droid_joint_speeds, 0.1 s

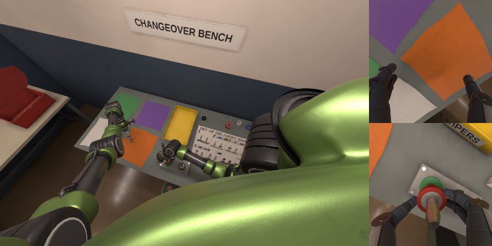R joints -40 -15 102 30 -61 127, 305 27 88, 0 -1 -100, -10 -100 1, 47, tips 0 -31 145, 12 32 146, -12 34 146. L joints 0 39 36 0 -116 0, 599 221 123, 0 0 -100, -100 0 0, 126, tips 0 75 145, 12 -74 147, -12 -74 147. Torso joints 845. Base. Head -22 62. Camera 94 -24 981, 43 -17 -88, -37 -93 0

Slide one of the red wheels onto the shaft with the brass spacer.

[-0.01, 0.01, -0.15, 0.04, 0.12, -0.08, 0.74, 0.000, 0.000, 0.000, 0.000, 0.000, 0.000, 0.000, 0.000, 0.000, 0.00, 0.00, 0.00, 0.00, 0.00, 0.00, 0.00, 0.000, 0.000, 0.000, 0.000, 0.000, 0.000, 0.000, 0.000, 0.000, 0.000, 0.000, 0.000, 0.00, 0.00, 0.00]
